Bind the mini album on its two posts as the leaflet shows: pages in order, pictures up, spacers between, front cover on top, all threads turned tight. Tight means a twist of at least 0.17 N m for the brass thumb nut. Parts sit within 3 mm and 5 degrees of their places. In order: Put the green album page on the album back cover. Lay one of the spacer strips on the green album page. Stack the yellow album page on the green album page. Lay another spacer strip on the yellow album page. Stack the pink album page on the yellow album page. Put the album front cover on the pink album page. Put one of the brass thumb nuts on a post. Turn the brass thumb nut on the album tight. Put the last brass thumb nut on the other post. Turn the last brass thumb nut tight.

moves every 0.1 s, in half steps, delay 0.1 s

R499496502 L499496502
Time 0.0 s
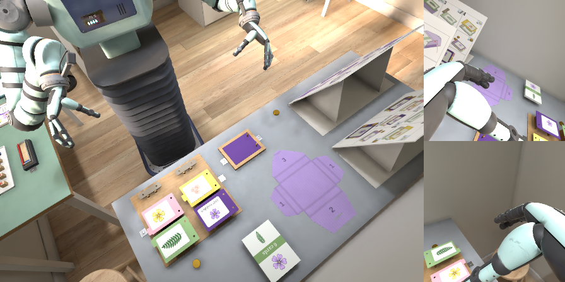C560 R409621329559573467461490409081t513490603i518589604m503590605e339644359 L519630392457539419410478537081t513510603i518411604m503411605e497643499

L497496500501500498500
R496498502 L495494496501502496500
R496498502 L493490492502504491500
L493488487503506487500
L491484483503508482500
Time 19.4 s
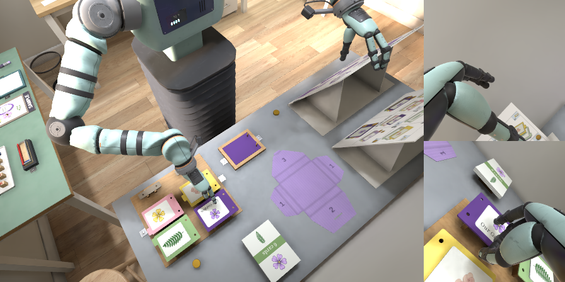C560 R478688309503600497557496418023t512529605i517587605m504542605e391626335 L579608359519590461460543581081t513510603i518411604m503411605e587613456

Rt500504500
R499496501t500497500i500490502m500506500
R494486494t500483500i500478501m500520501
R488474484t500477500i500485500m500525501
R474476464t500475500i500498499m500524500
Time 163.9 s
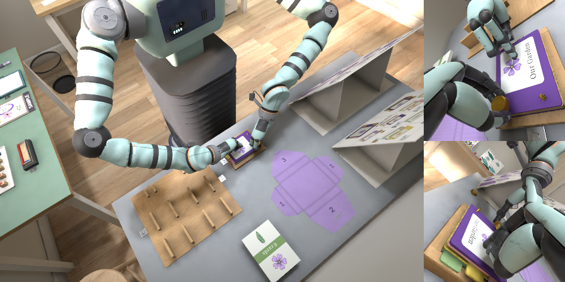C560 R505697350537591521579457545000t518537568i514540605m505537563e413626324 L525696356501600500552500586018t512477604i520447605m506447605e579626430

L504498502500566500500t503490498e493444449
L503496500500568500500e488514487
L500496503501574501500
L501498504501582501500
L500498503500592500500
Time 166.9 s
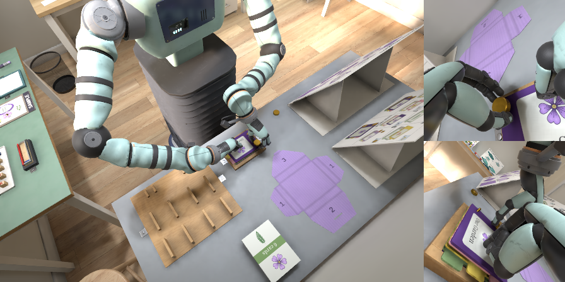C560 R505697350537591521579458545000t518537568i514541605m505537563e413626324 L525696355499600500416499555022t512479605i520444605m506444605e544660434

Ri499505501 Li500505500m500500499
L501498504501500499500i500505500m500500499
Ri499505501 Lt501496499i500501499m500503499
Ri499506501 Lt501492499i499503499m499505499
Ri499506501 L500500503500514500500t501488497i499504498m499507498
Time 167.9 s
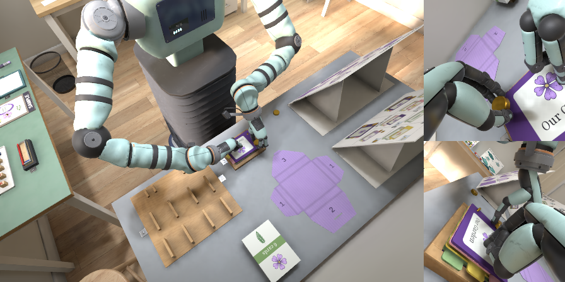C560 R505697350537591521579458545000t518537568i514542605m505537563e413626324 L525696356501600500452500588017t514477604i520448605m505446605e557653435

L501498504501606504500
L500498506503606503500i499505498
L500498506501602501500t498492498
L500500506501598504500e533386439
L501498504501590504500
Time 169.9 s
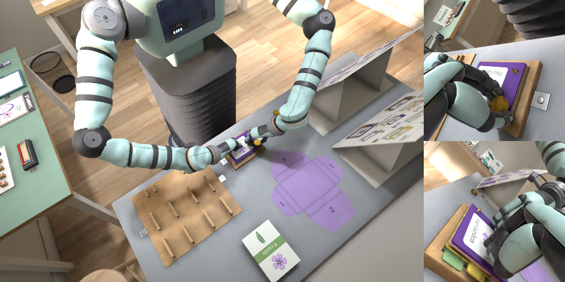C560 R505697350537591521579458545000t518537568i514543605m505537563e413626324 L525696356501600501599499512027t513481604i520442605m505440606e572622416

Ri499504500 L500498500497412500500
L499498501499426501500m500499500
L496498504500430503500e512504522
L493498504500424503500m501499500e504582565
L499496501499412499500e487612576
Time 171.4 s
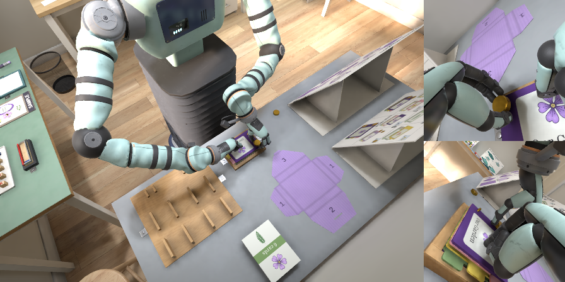C560 R505697350537591521579458545000t518537568i514543605m505537563e413626324 L525696356499600500416500554022t512478605i520443605m505444605e543661434

L501500504501498499500i500504500m500505500
Li500504501m500500499
L501498504501502499500t501495499i499500500m500502499
L500498503500520500500t501491498i499501499m500503498
L501498501500542500500t501490498i499502498m500504498e568470502
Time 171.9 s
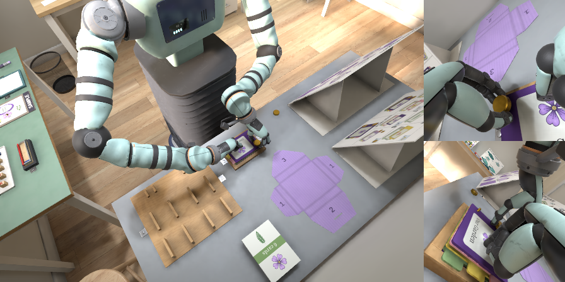C560 R505697350537591521579458545000t518537568i514543605m505537563e413626324 L525696356500600500416500554020t513479604i520446606m505446605e541662434

Ri500503500 L501498501501568501500i500504498m500505498
Ri500503500 L501498501501590501500
Ri500503500 L500496503501602501500t500491498i499505499
L500496503501604501500t500490498i499505499m500505499e598408498
Ri499504500 L497496503501604504500t499490498
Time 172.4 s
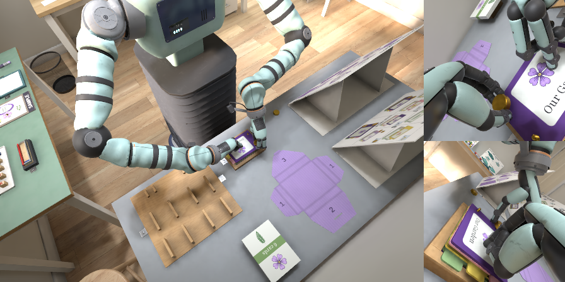C560 R505697350537591521579458545000t518537568i514542605m505537563e413626324 L525696356502600501476500597018t513477604i520446605m505447605e565648435

Ri499504500 L498498504501606504500t499491498
Ri499504500 L497498506501604504500
L497498506501598504500
Ri499505500 L500498503501586504500e503392422
Ri499505500 L504496502500572500500
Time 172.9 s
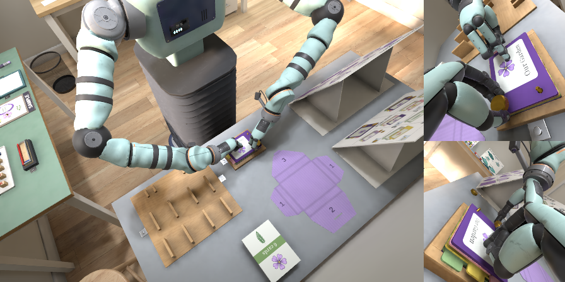C560 R505697350537591521579458545000t518537568i514542605m505537563e413626324 L525696356500600501565499576018t510476604i520446605m505446605e580621426

Ri499505500 L503496500500566500500t503491498
Ri499504500 L500498503501578501500t501492498m500507497
L501498504501594501500
Ri500503500 L500496506501602501500
Ri499504500 L500496506501602501500
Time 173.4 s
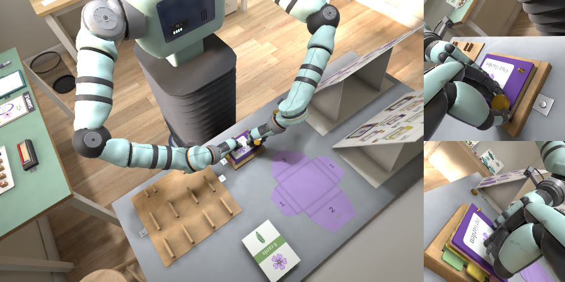C560 R505698350537591521579458545000t518537568i514543605m505537563e413626324 L525696356501600500599499510017t512475604i520445605m505446605e574620418

Ri499504500 L501496504500588500500t501496499i500503499m500503499
Ri499503500 L501496504500566500500t501500500i500499500m500500501
L501496504501528499500t501500500i500498500m500499500
L501496504500484497500t501501500i500497500m500498500e510494504
L501498504500444497500t501501500i500497500m500497499
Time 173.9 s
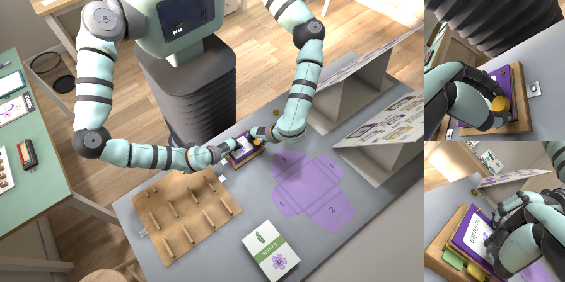C560 R505698350537590521579457545000t518537568i514543605m505537563e413626324 L525696356500600501590501456021t511478605i520445605m505445606e563623407

L503498503499414499500t501502500i500496500m500496500
L501498501499400499500t501506500i500495500m500493500e558488558
L500498500500396500500t501505500
L500498500499404501500
L499498501497422500500m500497500e525454509
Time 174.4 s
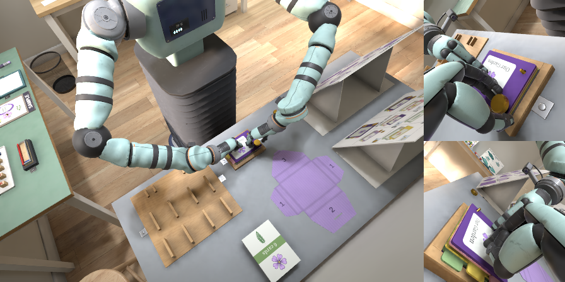C560 R505697350537591521579458545000t518537568i514542605m505537563e413626324 L526696356502600501593498537032t513483605i520439605m505438605e575619418

L499498501499432501500
L496498504500434503500e512500519
L493498504500430503500e507580562
L499496501497420500500e495610576
L504496502497408497500m500500501
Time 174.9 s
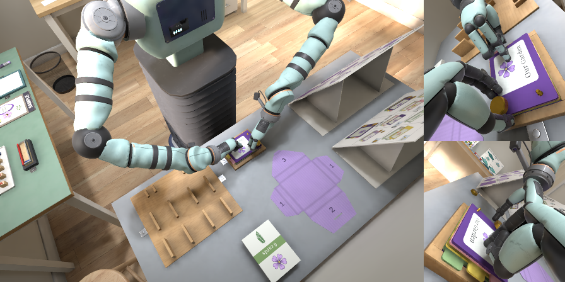C560 R505697350537591521579457545000t518537568i514543605m505537563e413626324 L525696356500600502550498587034t513484605i520438605m505436605e580619425

L503498500497398497500m500501500
L501496499497394497500
Ri499504500 L500496497497396497500t500498500i500501500m500502500
Ri499504500 L500498500497396497500t500495500i500504500m500505500
Ri499504500 L500498503497398497500m500505500e390580492
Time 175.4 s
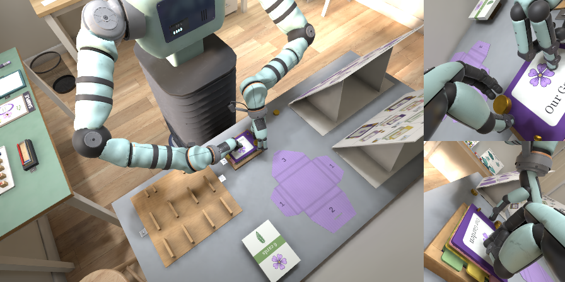C560 R505697350537591521579458545000t518537568i514542605m505537563e413626324 L525696356499600501458499591032t513483605i520439605m505438605e567645434

L498498504500414497500t500495500i500504500m500505500
L498498504502438496500t500495500i500504500m500505500
L500498503500464497500t500501500i500504500m500505500
Li500504500m500505500
L500498503501498499500i500504500m500505500
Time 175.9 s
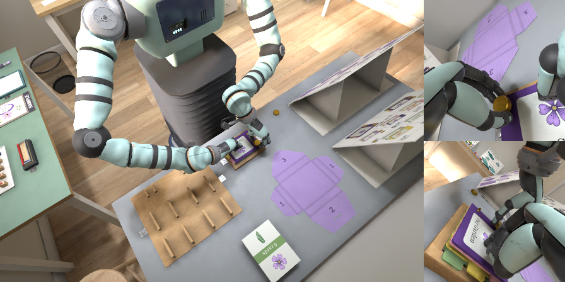C560 R505698350537591521579458545000t518537568i514543605m505537563e413626324 L525696356500600500415500552022t512479605i520445605m505445605e544660433

Li500504500m500505500
Lt500498500i500501500m500501500
Lt500494499m500502499
L499498501500518500500t501490498i499503499m500503498e531486498
L499498501500540500500t501488497i499505498m500505497
L499498501499564501500t501490497i499506498m500506497
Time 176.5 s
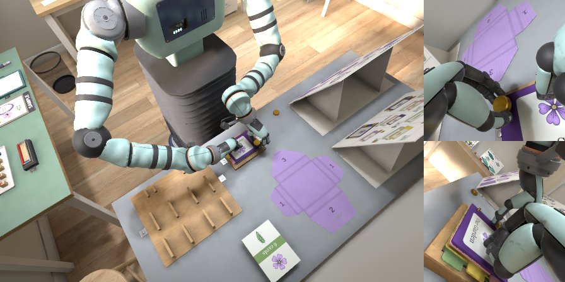C560 R505697350537591521579458545000t518537568i514543605m505537563e413626324 L525696356500600501417500556018t513478604i520446605m505448606e545659433

L499498501499588501500i499507498m500507497e609430504
L499498501501600501500t501490498
L500498503501604501500
Ri499505500 L498498504501604504500m499506498e577406493
L497498506503604503500
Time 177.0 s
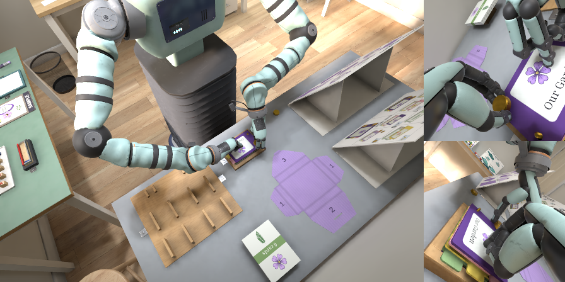C560 R505697350537591521579458545000t518537568i514542605m505537563e413626324 L525696356502600500484500599017t513477604i520447605m506448605e570641434

L497498506503602503500
L496498507501598504500e520380428
L498498507501584504500e497378412
L504498502500566500500e487440446
L503498500499556499500t505491498e490516493
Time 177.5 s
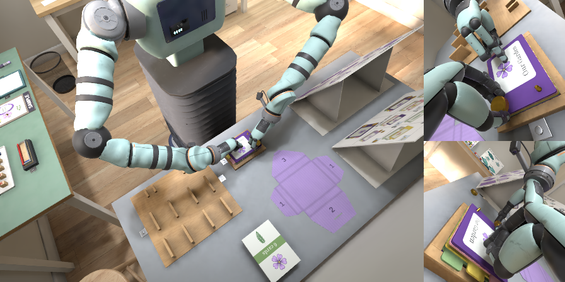C560 R505698350537591521579458545000t518537568i514542605m505537563e413626324 L525696356500600501569500573017t510477604i520447605m504447606e579612420

L501498504501558501500
L503498506503576503500t500491498
L501498504501594501500
L500498506501602501500
L500498506500600500500t500494498i499507498m500506498
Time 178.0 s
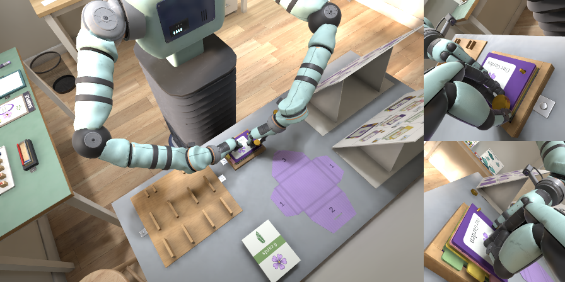C560 R505698350537591521579458545000t518537568i514543605m505537563e413626324 L525696356500600500599500514017t513476604i521446606m504447606e574620417

Ri500504500 L501498504500582500500t501497499i500502499m500503499e441500443
Ri500503500 L501498504501558499500t501500500i500499500m500499500
Ri500503500 L503496503500514497500t501500500i500497500m500498500
L503498503500470497500t501501500i500497500m500497500
Ri499503500 L501498504500434500500t501502500i500497500m500497500
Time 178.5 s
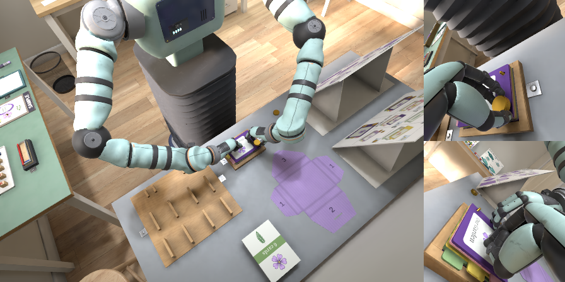C560 R505698350537590521579457545000t518537568i514543605m505537563e413626324 L525696356500600500589500455020t513478604i521445605m504446606e563621406

Ri499503500 L500498503500408500500t501505500i500495500m500494500
L499496501500396500500t500507500i500494500m501491500e559484557
L499498501497396500500t499504500i499495500m501491499
L500498500497414500500m502493499
L500496500499434501500e516450499
